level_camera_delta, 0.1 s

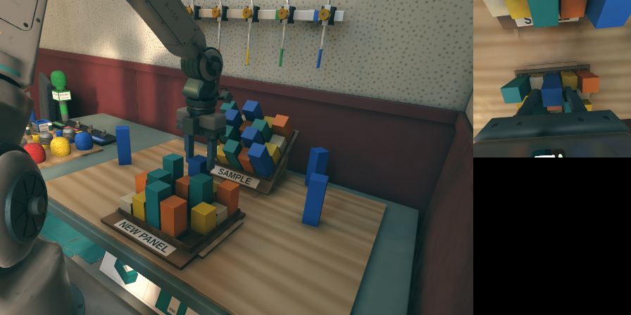R -69 277 636, 0 100 1, 84 0 -55, 54. Base. Camera 408, 3 38 92, 100 -7 0

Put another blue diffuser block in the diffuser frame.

R500489500 B500500500
